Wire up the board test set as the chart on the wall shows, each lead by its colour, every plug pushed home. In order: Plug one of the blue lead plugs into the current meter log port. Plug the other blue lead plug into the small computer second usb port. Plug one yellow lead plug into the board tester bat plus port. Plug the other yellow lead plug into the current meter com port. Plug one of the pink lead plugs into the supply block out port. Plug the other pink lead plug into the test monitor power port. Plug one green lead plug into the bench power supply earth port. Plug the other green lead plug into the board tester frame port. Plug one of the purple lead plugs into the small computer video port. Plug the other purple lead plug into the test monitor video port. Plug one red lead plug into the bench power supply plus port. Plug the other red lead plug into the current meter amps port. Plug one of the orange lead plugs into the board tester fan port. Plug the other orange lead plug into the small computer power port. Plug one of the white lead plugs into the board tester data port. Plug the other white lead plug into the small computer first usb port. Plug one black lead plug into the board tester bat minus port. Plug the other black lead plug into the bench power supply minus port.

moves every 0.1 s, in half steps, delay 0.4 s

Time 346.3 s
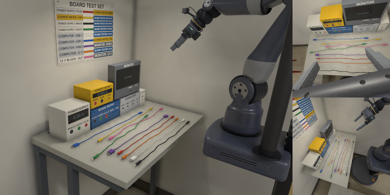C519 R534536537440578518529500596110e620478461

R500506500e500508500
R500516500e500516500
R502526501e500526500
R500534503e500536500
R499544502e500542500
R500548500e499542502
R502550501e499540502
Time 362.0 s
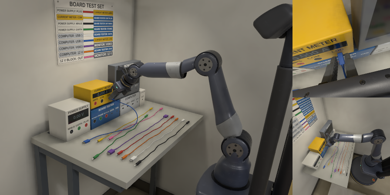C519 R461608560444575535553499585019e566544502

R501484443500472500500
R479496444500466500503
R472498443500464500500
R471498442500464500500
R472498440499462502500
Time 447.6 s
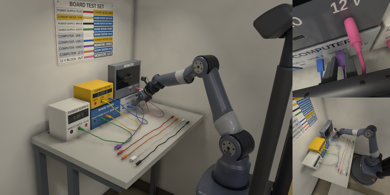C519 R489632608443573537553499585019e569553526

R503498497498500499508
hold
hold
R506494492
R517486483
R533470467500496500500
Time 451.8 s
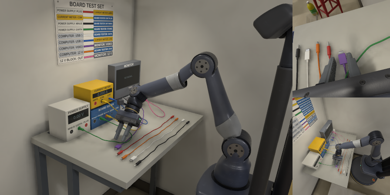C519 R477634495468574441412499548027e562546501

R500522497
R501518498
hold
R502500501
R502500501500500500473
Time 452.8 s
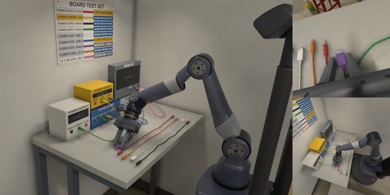C519 R476641494468574442412499547020e558548501

R502482501
R505462507500502500500
R514442517500514500500
R525430529500526500500
R535422537500534500500
R537422544500538500500
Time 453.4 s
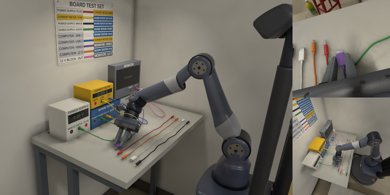C519 R476639494467575442412499548019e559548501

R536430548500538500500
R533436554500538500500
R527446561500536500500
R523456569500536500500
R518466578500538500500
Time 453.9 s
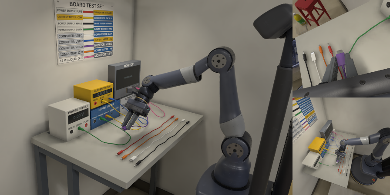C519 R484620503452574453429499570019e577540496

R513476581500538500500
R511484590500538500500
R510490594500538500500
R507494597500538500500
R507494597503538500500
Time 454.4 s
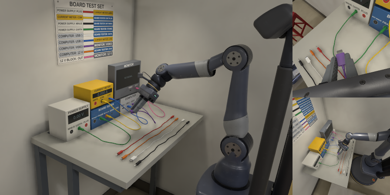C519 R491608522439574472458499591019e590536492

R509494599503538500500
R510496594500538500500
R509498596500538500500
R509498596502538501500
R509498596500540500500
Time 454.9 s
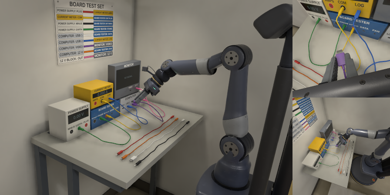C519 R494605550433574498495499600019e590536495

R509498596500538500500
R509500596502538501500
R507500592502538501500
R503500575500530500500
R494504557501522498500
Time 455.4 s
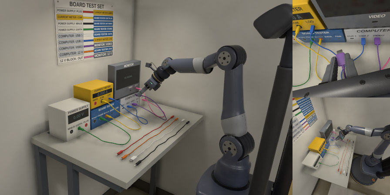C519 R496605574436574519528499596019e587538500

R482508540
R473512529502504501500
R471512523
R475510518500500500500
R488506508
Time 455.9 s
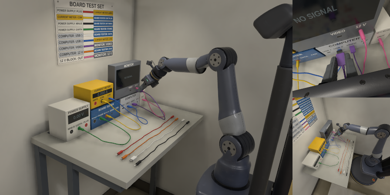C519 R495606595444574536553499585019e580542510

hold
R501498498
hold
R500498500
R493500505
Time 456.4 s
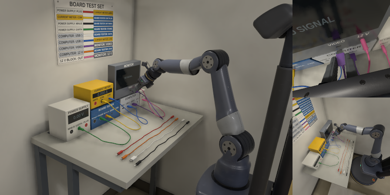C519 R490609599444574537553499585019e576545515

R485500508
R481500510
R480498512
R480500512500500503500
R480500512
R485500508502500504500
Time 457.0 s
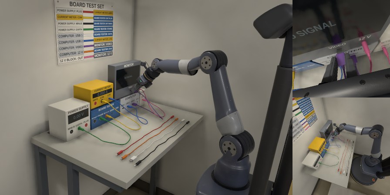C519 R487609601444574537553499585019e573546517

R486500507
R495500503502500501500
R503498497500500500500
hold
R503498497
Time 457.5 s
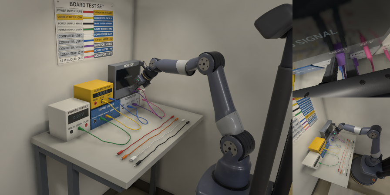C519 R486609602444574536553499585019e572548518

hold
hold
R503498497500500500510
R503498497500500500508
hold
hold
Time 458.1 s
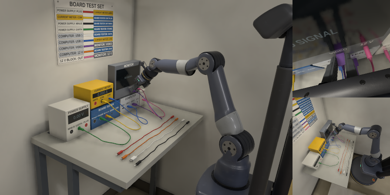C519 R486609602444574536554499584019e572547518

R508494496
R520484488
R534474469500496500500
R542466444500490500500
R531472422500482500497
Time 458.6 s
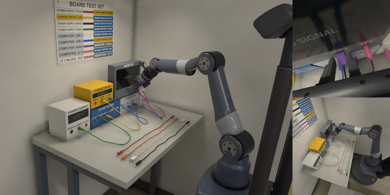C519 R486609601444574536554499584027e572547517

R511484402500470500500
R494496391500464500500
R488500386498462499500
R488500389498462499496
R487498388500460500500
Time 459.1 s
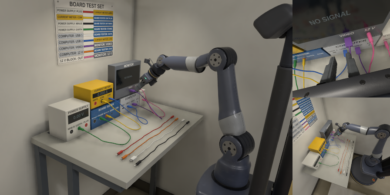C519 R493602584440574529542499591024e583540506

R488498389500460500500
R488500386498460499500
R488500389497462500500
R488498386499462502500
R490500387500462500497
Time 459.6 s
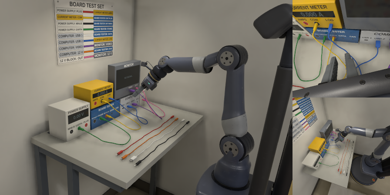C519 R489602554434575506506498600020e589537496

R489498392500462500500
R487500390497462500500
R487500388497460500500
R489504397500462500500
R490514406500462500500
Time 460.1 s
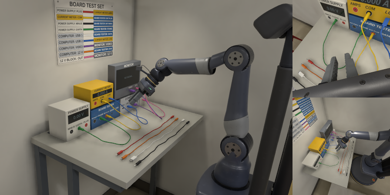C519 R486602526435575485475498597017e591536491

R492530415500462500500
R493548427499462502500
R495570441499462502500
R496590458498462499500
R497590472498466499500
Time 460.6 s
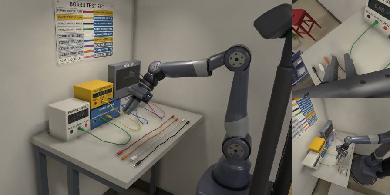C519 R482606496447575461439499580017e588536489

R500578482500472500500
R500562487500482500500
R498546490
R499528494
R501512498
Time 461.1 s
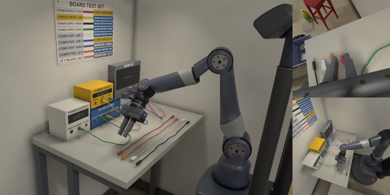C519 R481626485461575446418499558017e575540493

hold
hold
hold
R498512493
R495528488500500503500
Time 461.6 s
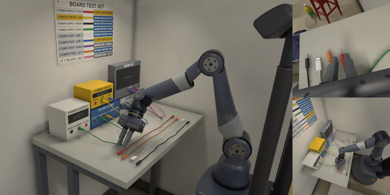C519 R480635484464575444415500553017e567543495

R496532492
R500528497
R502516501
hold
R502500501
R502500501500500500483
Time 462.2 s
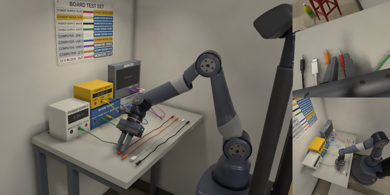C519 R479640482463574444415499553017e564544495

hold
hold
hold
hold
hold
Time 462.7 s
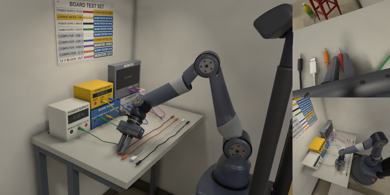C519 R479641482464574444415499553010e563545495

R500482500
R500464500
R500454503500512500500
R496450507500526500500
R494450508500532500500
R492450509500536500500
R488454514499536502500
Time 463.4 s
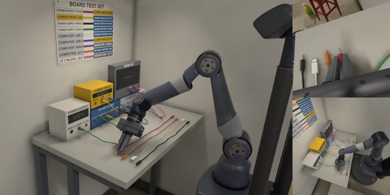C519 R479637482463574444416499554009e567543494

R485462518499536502500
R482472524500536500500
R478478529500538500500
R473486532500536500500
R471492535500536500500
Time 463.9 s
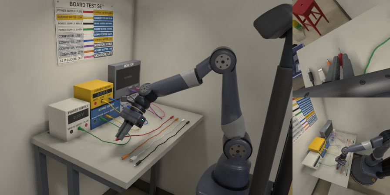C519 R477625484449574457434499575009e577539490

R468498538500536500500
R468498541500538500500
R468500541500538500500
R468500538500536500500
R467498540500538500500
